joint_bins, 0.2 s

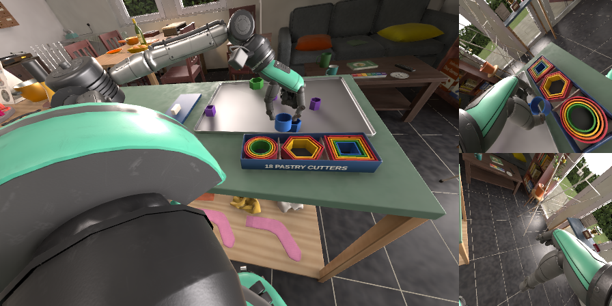R joints 132 56 -69 96 -91 108 -141, 462 -259 366, -1 0 -100, 100 0 -1, 96, tips 15 -12 123, 21 106 124, 4 106 125, -13 107 122, -28 104 102. L joints 68 99 -49 119 117 -64 -31, 416 328 94, 0 0 -100, -65 76 0, 25, tips 15 -19 124, 15 -73 125, 6 -45 62, -10 -42 56, -22 -42 51. Torso joints 209. Base. Head 57 40. Camera 118 71 355, 30 64 -70, 83 -54 -14

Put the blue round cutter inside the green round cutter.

128 128 128 128 128 128 128 255 128 128 128 128 128 128 128 128 128 128 128 128 128 128 128 131 156 119 146 156 129 93 26 128 128 128 128 128 128 128 128 128 128 128 128 128 128 128 128 128 128 128 128 128
